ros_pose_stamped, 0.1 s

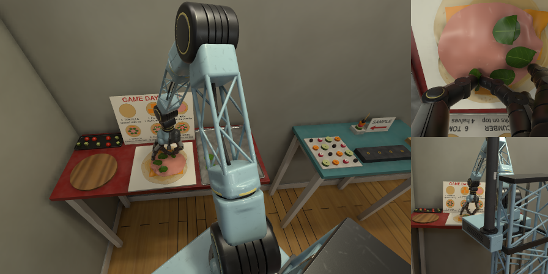R 650 -103 49, 2 3 -100, 53 85 4, 0, tips 0 -15 175, 30 95 176, 0 9 176, -30 95 176. Base. Camera 5 154 839, 56 -43 -71, -60 -80 0
pose: {position: {x: 0.6495, y: -0.1030, z: 0.0486}, orientation: {x: 0.274, y: 0.961, z: 0.018, w: 0.005}}
gripper: {position: 0.0002}
thumb: {thumb_x: 0.0000, thumb_y: -0.0146, thumb_z: 0.1749}
index: {index_x: 0.0303, index_y: 0.0950, index_z: 0.1760}
middle: {middle_x: 0.0000, middle_y: 0.0089, middle_z: 0.1759}
ring: {ring_x: -0.0303, ring_y: 0.0946, ring_z: 0.1762}
base: {forward: 0.0000, left: 0.0000, turn_left: 0.000}

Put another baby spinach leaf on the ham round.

pose: {position: {x: 0.6492, y: -0.1037, z: 0.0478}, orientation: {x: 0.274, y: 0.962, z: 0.019, w: 0.007}}
gripper: {position: 0.0134}
thumb: {thumb_x: 0.0000, thumb_y: -0.0216, thumb_z: 0.1754}
index: {index_x: 0.0303, index_y: 0.1166, index_z: 0.1637}
middle: {middle_x: 0.0000, middle_y: 0.0190, middle_z: 0.1774}
ring: {ring_x: -0.0303, ring_y: 0.1146, ring_z: 0.1649}
